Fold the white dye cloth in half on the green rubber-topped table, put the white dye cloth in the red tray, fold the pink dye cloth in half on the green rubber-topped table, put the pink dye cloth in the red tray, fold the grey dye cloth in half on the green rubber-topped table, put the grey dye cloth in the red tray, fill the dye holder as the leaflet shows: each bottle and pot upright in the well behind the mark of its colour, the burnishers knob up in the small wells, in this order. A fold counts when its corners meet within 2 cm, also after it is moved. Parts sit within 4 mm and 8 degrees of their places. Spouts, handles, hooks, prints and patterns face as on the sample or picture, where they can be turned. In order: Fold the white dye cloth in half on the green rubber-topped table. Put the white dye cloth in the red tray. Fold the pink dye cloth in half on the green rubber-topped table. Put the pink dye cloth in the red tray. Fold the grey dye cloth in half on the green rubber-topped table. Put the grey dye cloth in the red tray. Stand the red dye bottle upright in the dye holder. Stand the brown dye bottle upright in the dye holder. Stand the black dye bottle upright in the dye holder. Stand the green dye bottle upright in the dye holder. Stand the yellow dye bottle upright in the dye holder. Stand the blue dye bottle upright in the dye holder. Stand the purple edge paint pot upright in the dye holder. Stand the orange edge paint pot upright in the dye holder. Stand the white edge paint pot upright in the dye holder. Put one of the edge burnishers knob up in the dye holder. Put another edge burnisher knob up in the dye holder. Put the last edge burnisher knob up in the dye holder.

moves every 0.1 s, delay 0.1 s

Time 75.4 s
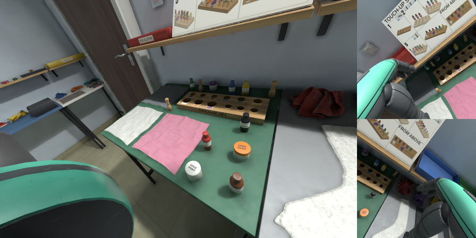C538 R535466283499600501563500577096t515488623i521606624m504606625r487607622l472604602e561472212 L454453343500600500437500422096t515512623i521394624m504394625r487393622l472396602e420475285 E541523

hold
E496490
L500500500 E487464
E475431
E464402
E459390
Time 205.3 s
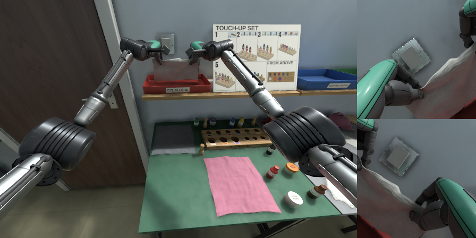C536 R516531415478574563476433570000t515539623i516554624m507545563r490543556l478542551e565544296 L478531412513575565486567427000t516459626i518445627m506455563r490457556l478459551e436550294 E500528

R501513492493500498500 L501513492493500502500
R501513487493500497500 L501512488492500502500
R501511485493500497500 L501512486492500502500
R500512485493500497500e509503498 L501512485493500501500e493505499
R501511487492500498500 L501511486493500501500e494502499
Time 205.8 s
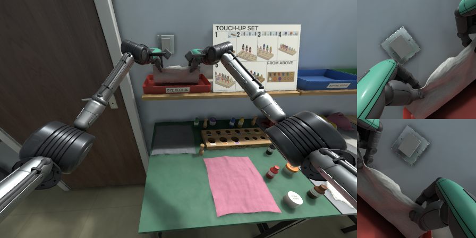C536 R517540408482583552473445579000t515539623i516554624m507545563r490543556l478542551e568547295 L478540406511583554484555418000t516459626i518445627m506455563r490457556l478459551e435553293 E500528

R500509488492500498500 L501509488492500502500
R500508488493500498500 L501508488492500502500
R501508488493500497500 L501508488493500501500
R501507489493500498500 L501508489493500501500
R500506490494500498500 L501507490493500501500
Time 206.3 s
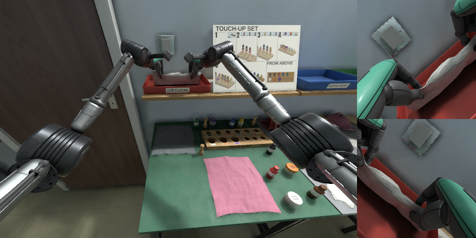C536 R517544402486589542471455585000t515539623i516554624m507545563r490543556l478542551e569548295 L479544400509589544483545412000t516459626i518445627m506455563r490457556l478459551e433554293 E500528

R500506491494500498500 L501506491494500501500
R500506492494500498500 L501505492494500501500
R500505493494499498500 L501505493494500502500
R500504493495499498500 L501504493494500502500
R501503493495500498500 L501504494495500501500
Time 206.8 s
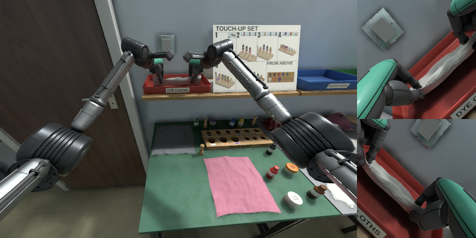C536 R517548397489594532469466589000t515539623i516554624m507545563r490543556l478542551e570547295 L479548395506594533482533407000t516459626i518445627m506455563r490457556l478459551e434553293 E500528

R501503494495500498500 L501503494495500501500
R500503495495500498500 L500503495495500501500
R499503495496500499500 L500502495495500501500
R500502497497500499500 L500502497
hold
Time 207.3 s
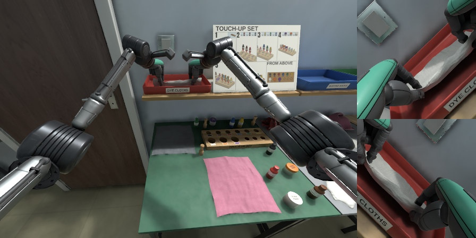C536 R518550395491597524468474591000t515539623i516554624m507545563r490543556l478542551e569546295 L479550392505597525482526405000t516459626i518445627m506455563r490457556l478459551e435552294 E500528

hold
hold
R500499498500499500500 L500500499500502500500
R500500497500497500500 L500500497499503500500
R500501496499496500500 L500500496499504500500
R500501496498496500500 L500500496499505500500
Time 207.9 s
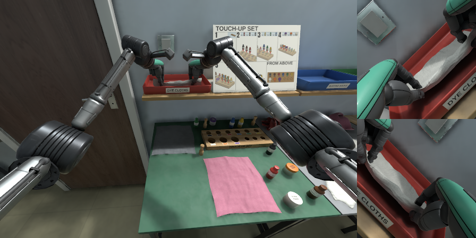C536 R518550394491597524466475590000t515539623i516554624m507545563r490543556l478542551e569546295 L479550391505597524479525405000t516459626i518445627m506455563r490457556l478459551e434552294 E500528

R501500496498496499500 L500501496498505501500
R500500496499496499500 L500501497498504501500
L500500498499502500500
hold
L500499499
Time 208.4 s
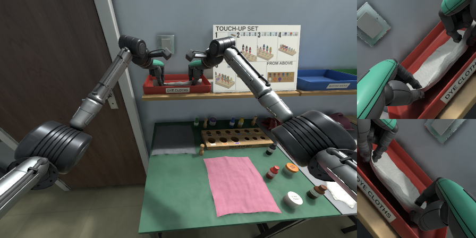C536 R518550393491597521461477589000t515539623i516554624m507545563r490543556l478542551e569545295 L480550391507597522472523407000t516459626i518445627m506455563r490457556l478459551e433552295 E500528

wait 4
R500499499
hold
hold
hold
Rt501513495i502488495m500500501r500500501 L500500500t501479492i502522491m500500501r500500501l500500501
R500500501t501505498i501495498m500500502r500499504l500499501 L500500501t500487496i501514495m500501505r500501502l500500503
Rt500496500i500504500m500499506r500498508l500499504 L500500501t500502498i499501498m500501509r500501505l501502507
R500500501t500494501i499506501m499499510r500499506l501498505 L500500501t499500499i498502499m500499508r500502505l500502504
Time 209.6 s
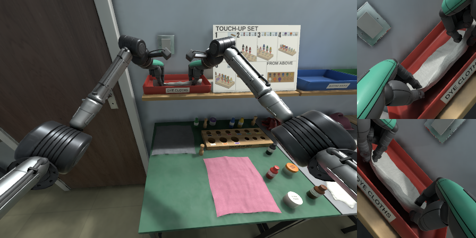C536 R518551393491597521460477589000t515539623i516554624m507545564r490542558l478541552e570546295 L479551390506597522473522406000t516459626i517445627m506456566r490458557l478459553e434552294 E500528

R500500501t499489501i498512501 L500500501t499507498i498497498m500500506
R500499502t500493501i499507501r500500502l500499502 L500499501t500504499i499499499m500500504r500500502l500500502
R500499502499500500500t500492500i499508500m500500502r500500502l500500502 L500499501t500508499i499493499r500500502
Lt500510500i499489500r500500502
Rt500497500r500500502 Lr500500502l501500502
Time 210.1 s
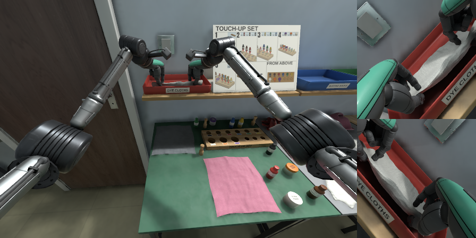C536 R518551393491598520460478589012t515527624i515566625m506544574r490541565l478540557e568545295 L479551391506597522473522406005t515468624i516439625m506456575r490459563l478461558e434552294 E500528

Ri500501500r500499501l500500502 L500500500r500500502
Rr500499501
Lr500501501
Lr500501501
R500500500l501499501
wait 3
L499499499
hold
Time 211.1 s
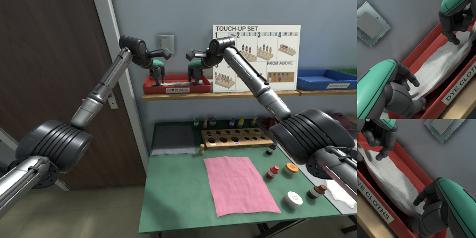C536 R518551393491598520460478589014t515526624i515567625m506544574r490540566l479539560e569545295 L479551391506597522473523406014t515473624i515433625m506456575r490460566l479461559e434552294 E500528

hold
hold
R500495499t500499500i500501500 L501495500t501501500i500499500
R501491499 L501491499i500498500
R501487499 L500487498t500502500
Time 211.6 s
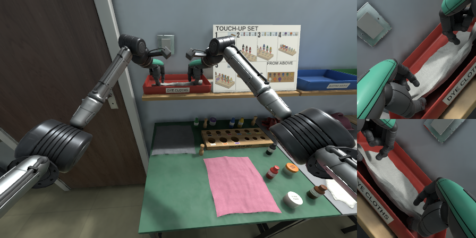C536 R518549393491598520460478589015t515526624i515568625m506544574r490540566l479539560e568544295 L479549391506597522473522406015t515474624i515432625m506456575r490460566l479461559e434551294 E500528

R501486498t500499500i499502500 L500486498
R501484498t500499500 L500484498
R501483498i500501500 L500483497
R502483497 L498482496
R502482495501500501500 L496483495
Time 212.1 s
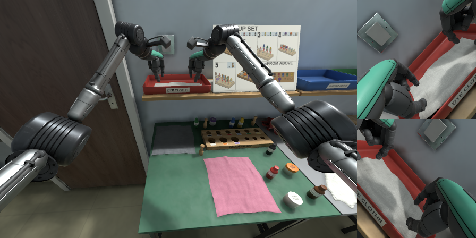C536 R518541392491598520460478589016t515525624i515569625m506544574r490540566l479539560e567540296 L479541389506597522473522406017t515475624i515431625m506456575r490460566l479461559e435546295 E500528

R503482495 L494482495
R504484495500500500500 L492483494
R504487495 L491486494
R504488495 L492488494
R503490495 L493490495
